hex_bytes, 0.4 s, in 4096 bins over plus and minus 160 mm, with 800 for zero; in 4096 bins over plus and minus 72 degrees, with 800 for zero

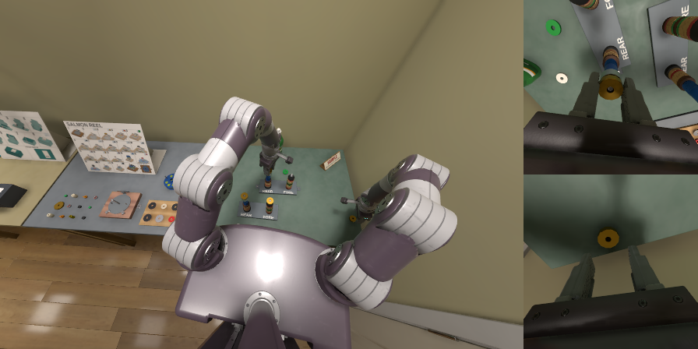R 478 847 273, 21 98 -3, 18 -1 98, 49. L 35 721 461, 1 100 0, -57 0 -82, 33. Base. Camera 908, 0 86 52, 100 0 0

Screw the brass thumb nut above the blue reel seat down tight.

8008008008008008007A37F880B8027FE805D50B2E800800800
